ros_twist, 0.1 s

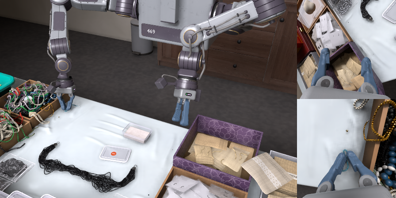R 364 -342 14, 28 11 -95, 35 -94 0, 1. L 436 182 179, 54 8 -84, -68 -54 -49, 72. Base. Camera 1078 405 714, -74 -38 -56, -45 89 -1

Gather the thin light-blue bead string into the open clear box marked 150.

right_twist: {linear: {x: -0.005, y: -0.007, z: 0.031}, angular: {x: 0.00, y: 0.00, z: 0.00}}
right_gripper: {position: 0.000}
left_twist: {linear: {x: -0.013, y: 0.035, z: 0.007}, angular: {x: 0.11, y: -0.04, z: 0.09}}
left_gripper: {position: 0.036}
cmd_vel: {linear: {x: 0.000, y: 0.000}, angular: {z: 0.00}}
